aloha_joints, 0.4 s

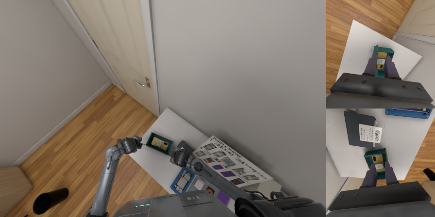R joints -23 26 -43 121 -10 -79 -1, 185 -76 1042, 9 11 -99, -86 50 -2, 26. L joints -19 11 -11 115 -56 -81 -48, 292 158 1051, 15 -5 -99, 86 -48 15, 26. Torso joints 756. Base. Head -7 69. Camera 215 -7 1863, 36 -4 -93, -12 -99 0
[-0.339, 0.201, -0.184, 2.010, -0.978, -1.412, -0.842, 0.27, -0.397, 0.449, -0.750, 2.104, -0.169, -1.374, -0.023, 0.28, 0.756, 0.000, 0.000, 0.000, -0.122, 1.200]

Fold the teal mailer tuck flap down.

[-0.331, 0.204, -0.194, 2.003, -0.980, -1.409, -0.848, 0.27, -0.359, 0.537, -0.887, 2.149, -0.099, -1.361, 0.054, 0.28, 0.756, 0.000, 0.000, 0.000, -0.122, 1.200]
